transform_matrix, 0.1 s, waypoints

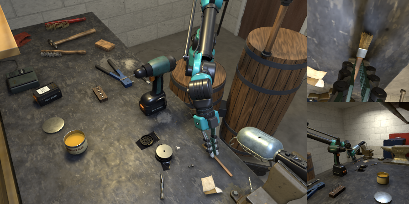R 100 763 24, -34 37 -87, -73 -69 0, 9. Camera 197 1371 829, 16 -70 -69, -97 -23 1
matrix: 0.594 -0.728 -0.342 0.100 -0.630 -0.685 0.365 0.763 -0.500 -0.001 -0.866 0.024; gripper: 0.009

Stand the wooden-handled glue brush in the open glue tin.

matrix: 0.458 -0.849 -0.265 0.120 -0.736 -0.529 0.423 0.734 -0.499 0.001 -0.866 0.044; gripper: 0.000
